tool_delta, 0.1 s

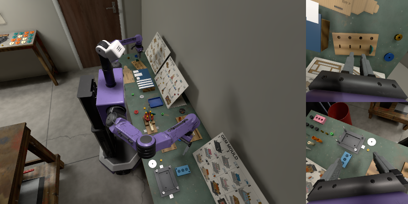R 195 966 407, -33 83 -45, -80 0 60, 94. L -111 1048 1488, 0 100 -1, -40 1 92, 22. Base. Camera 1171, 3 78 63, 100 -4 0

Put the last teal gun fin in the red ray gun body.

R500500500 L496551524499499488500
